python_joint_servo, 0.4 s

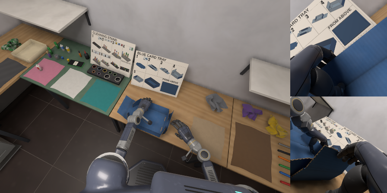R joints -56 -26 39 104 93 -26 -81, 418 -60 101, 47 46 -75, 54 52 66, 76, tips 15 1 124, 21 92 125, 4 93 126, -13 92 122, -27 91 108. L joints 43 11 -50 75 42 -18 -37, 591 150 25, 50 -14 -86, -82 24 -52, 34, tips 8 -27 122, 21 -76 125, 4 -74 125, -12 -71 121, -28 -77 109. Torso joints 599. Base. Camera 97 121 1004, 50 7 -86, 21 -98 5
right.servo_j([-0.986, -0.460, 0.681, 1.814, 1.626, -0.450, -1.410])
right.gripper.move(0.076)
right.move_thumb(0.015, 0.001, 0.124)
right.move_index(0.021, 0.092, 0.125)
right.move_middle(0.004, 0.093, 0.126)
right.move_ring(-0.013, 0.092, 0.122)
right.move_little(-0.027, 0.091, 0.108)
left.servo_j([0.754, 0.190, -0.876, 1.317, 0.736, -0.310, -0.645])
left.gripper.move(0.034)
left.move_thumb(0.008, -0.027, 0.122)
left.move_index(0.021, -0.076, 0.125)
left.move_middle(0.004, -0.074, 0.125)
left.move_ring(-0.012, -0.071, 0.121)
left.move_little(-0.028, -0.077, 0.109)
torso.move(0.599)
base.move(0.000, 0.000, 0.000)

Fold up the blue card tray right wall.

right.servo_j([-0.966, -0.455, 0.658, 1.805, 1.659, -0.439, -1.447])
right.gripper.move(0.077)
right.move_index(0.021, 0.093, 0.125)
right.move_ring(-0.012, 0.093, 0.122)
right.move_little(-0.028, 0.094, 0.107)
left.servo_j([0.760, 0.206, -0.911, 1.274, 0.814, -0.280, -0.696])
left.gripper.move(0.041)
left.move_thumb(0.015, -0.019, 0.124)
left.move_index(0.021, -0.073, 0.124)
left.move_middle(0.004, -0.075, 0.125)
left.move_ring(-0.012, -0.072, 0.121)
